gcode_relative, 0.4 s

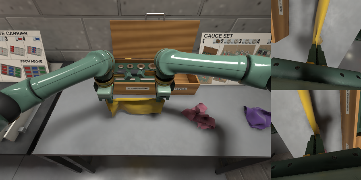R 463 -103 140, 4 1 -100, 100 -3 3, 4. L 459 109 137, 3 0 -100, -100 1 -3, 3. Base. Head 0 50. Camera 125 0 602, 64 0 -77, 0 -100 0

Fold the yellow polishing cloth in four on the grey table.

T1 G91 G1 X41.1 Y-2.1 Z-9.0 A0.0 B0.0 C0.0 S5.2
T2 G91 G1 X42.2 Y0.6 Z-8.9 A0.0 B0.0 C0.0 S5.9
